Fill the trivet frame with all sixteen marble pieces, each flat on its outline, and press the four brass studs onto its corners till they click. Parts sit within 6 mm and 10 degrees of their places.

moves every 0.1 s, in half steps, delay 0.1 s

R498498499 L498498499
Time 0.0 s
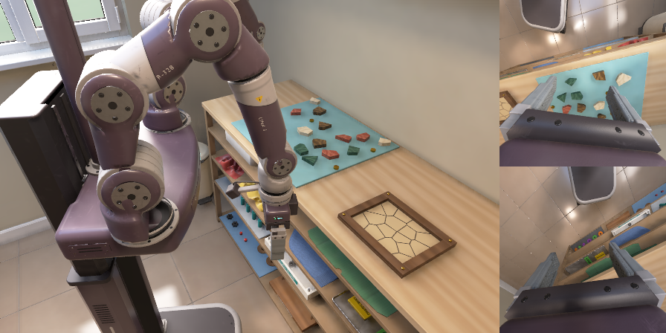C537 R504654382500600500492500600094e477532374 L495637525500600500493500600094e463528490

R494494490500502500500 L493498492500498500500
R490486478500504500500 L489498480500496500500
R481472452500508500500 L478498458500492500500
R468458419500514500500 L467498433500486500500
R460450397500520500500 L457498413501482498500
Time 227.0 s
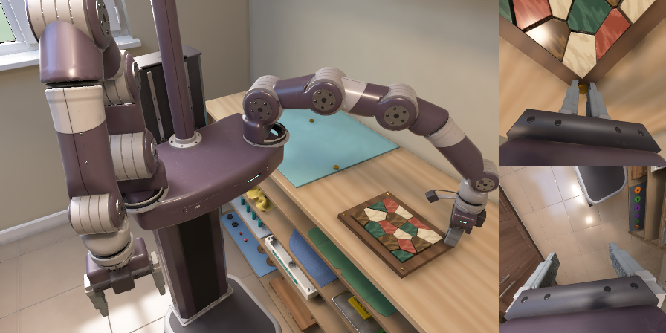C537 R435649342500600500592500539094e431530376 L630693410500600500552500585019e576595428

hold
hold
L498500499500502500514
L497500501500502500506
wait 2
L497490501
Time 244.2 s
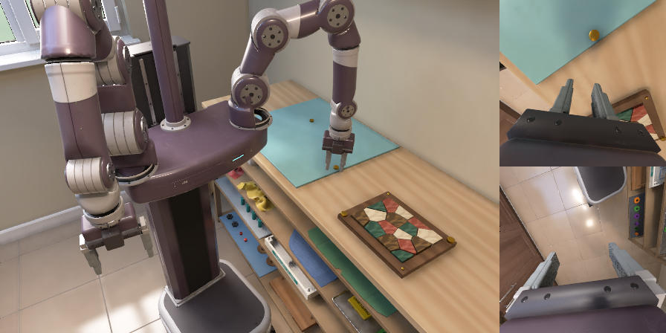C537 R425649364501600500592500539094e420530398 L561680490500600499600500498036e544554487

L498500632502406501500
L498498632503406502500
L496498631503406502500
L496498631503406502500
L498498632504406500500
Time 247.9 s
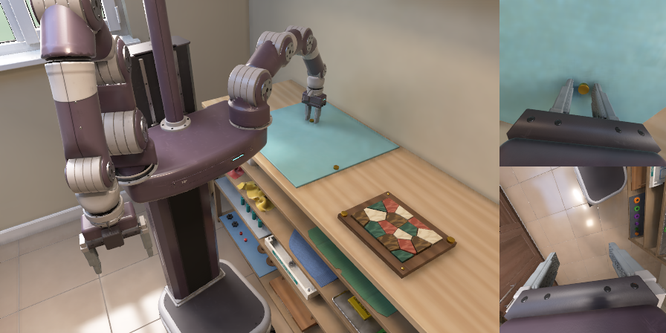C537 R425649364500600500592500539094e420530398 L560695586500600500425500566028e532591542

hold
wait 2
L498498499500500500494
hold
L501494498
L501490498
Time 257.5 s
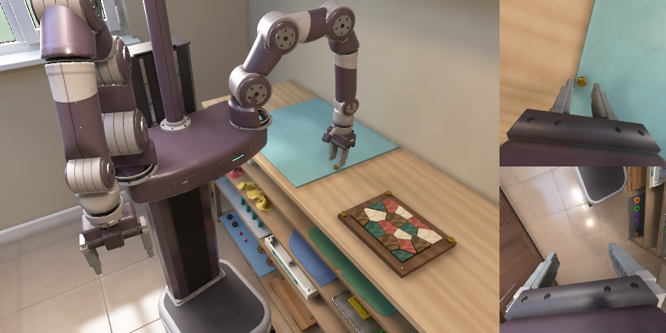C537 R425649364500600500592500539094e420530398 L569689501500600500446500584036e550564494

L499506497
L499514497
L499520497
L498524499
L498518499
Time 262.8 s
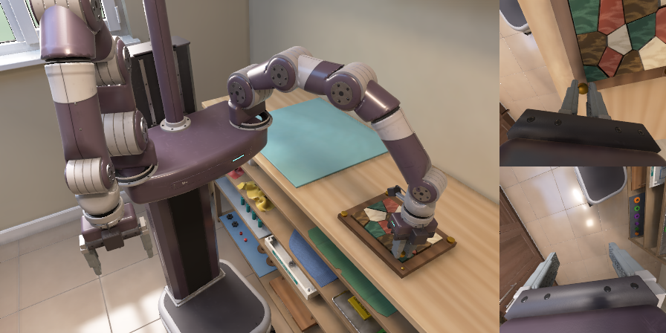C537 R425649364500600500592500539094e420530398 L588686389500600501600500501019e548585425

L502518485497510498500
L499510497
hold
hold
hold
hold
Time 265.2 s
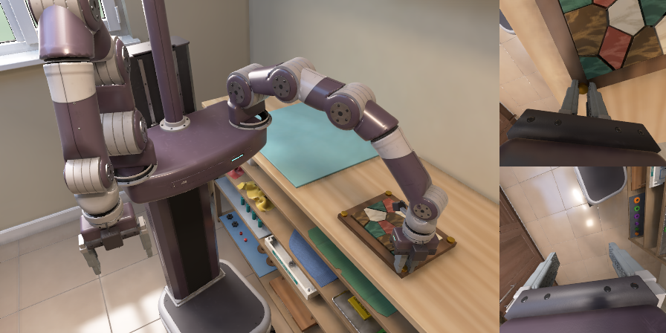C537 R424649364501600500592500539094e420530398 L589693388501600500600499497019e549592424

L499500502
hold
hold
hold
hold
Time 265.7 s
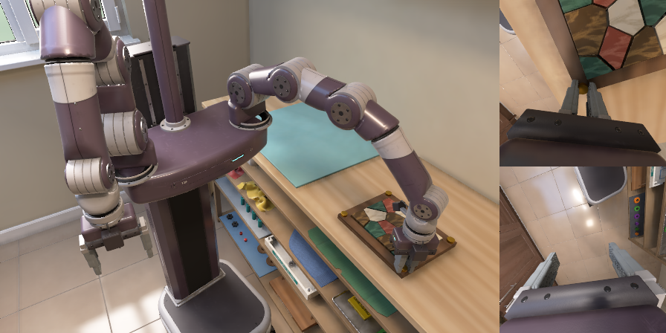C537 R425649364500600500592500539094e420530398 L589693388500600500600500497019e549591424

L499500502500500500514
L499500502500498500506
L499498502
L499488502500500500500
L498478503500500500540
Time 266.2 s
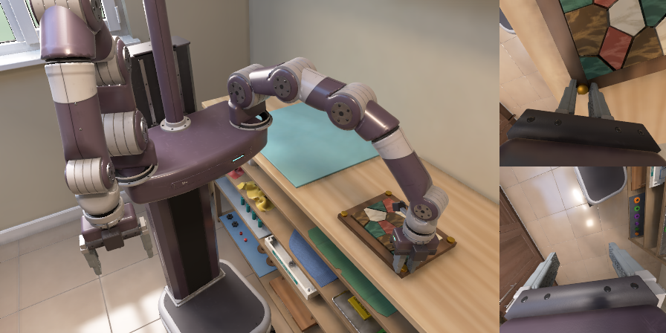C537 R425649364500600500592500539094e420530398 L589693388500600500600500497025e549591424

L498460512500498500540
L496442523500494500540
L495428550500484500529
L493420577499476502500
L492416595501472503500
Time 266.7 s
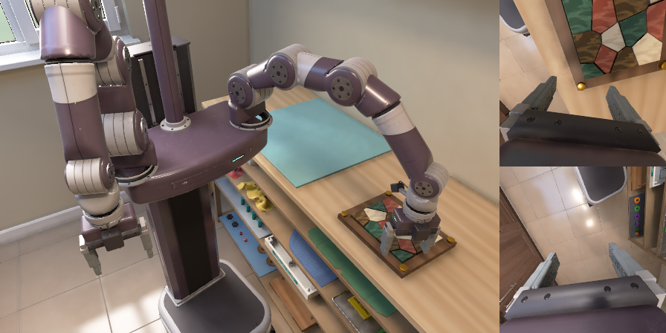C537 R425649364500600500592500539094e420530398 L589677397501600499600499508094e547573431

L492418603502470501500
L492424606502466501500
L493436604502466501500
L493454602503468502500
L492474595502472504500
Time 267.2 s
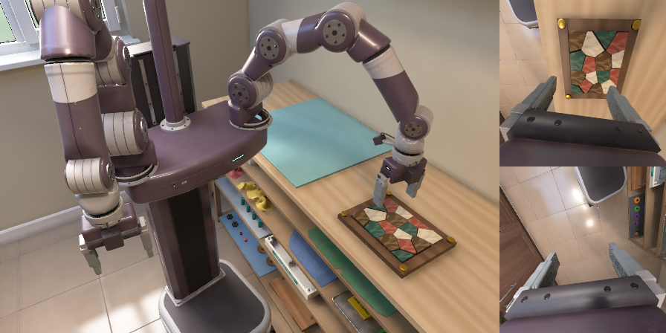C537 R425649364500600500592500539094e420530398 L587659424501600499593499537094e542552449

L494488570501478503500
L496496544502486501500
L496498523
hold
hold
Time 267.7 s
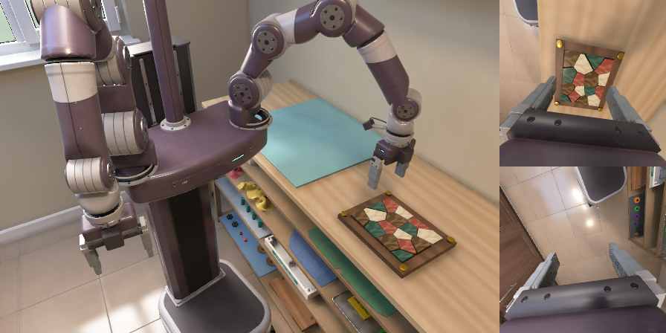C537 R425649364500600500592500539094e420530398 L586657435500600500588500547094e541549455

hold
hold
hold
hold
hold
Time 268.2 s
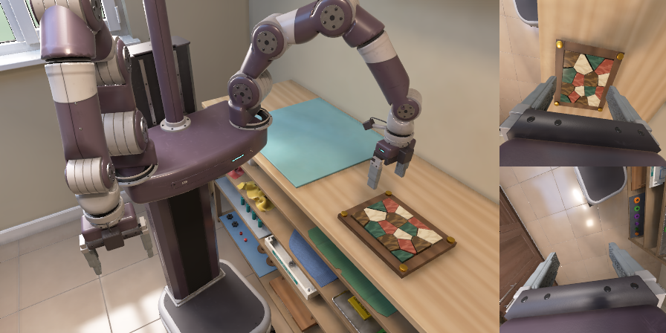C537 R425649364500600500592500539094e420530398 L586657435500600500588500547094e541549455

hold
hold
hold
hold
hold
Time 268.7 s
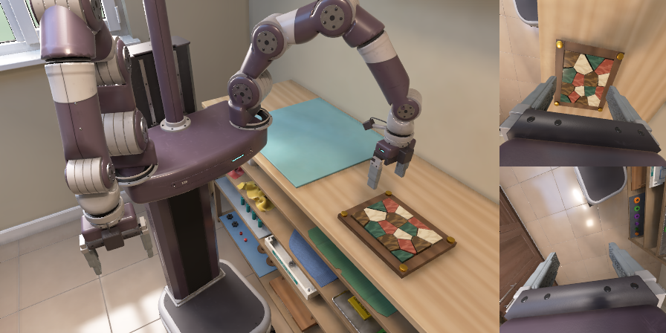C537 R425649364500600500592500539094e420530398 L586657435500600500588500547094e541549455

done
